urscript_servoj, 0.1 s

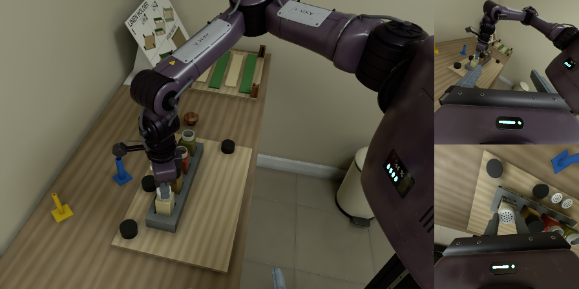R joints 88 55 -106 96 -72 -4 -56, 476 -292 139, 0 0 -100, 12 -99 0, 34. L joints 25 52 -20 113 -67 41 -113, 396 68 370, -18 -97 -16, -89 9 44, 110. Torso joints 824. Camera 473 238 805, -16 -70 -70, -99 16 7
servoj([1.5284, 0.9594, -1.8475, 1.6721, -1.2617, -0.0614, -0.9850]) # right
rq_move(177) # right
servoj([0.4404, 0.9009, -0.3569, 1.9683, -1.1748, 0.7118, -1.9759]) # left
rq_move(0) # left
set_torso([0.824])

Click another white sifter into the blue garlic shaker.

servoj([1.5226, 0.9560, -1.8487, 1.6659, -1.2549, -0.0630, -0.9882]) # right
rq_move(254) # right
servoj([0.4407, 0.9007, -0.3575, 1.9674, -1.1750, 0.7119, -1.9765]) # left
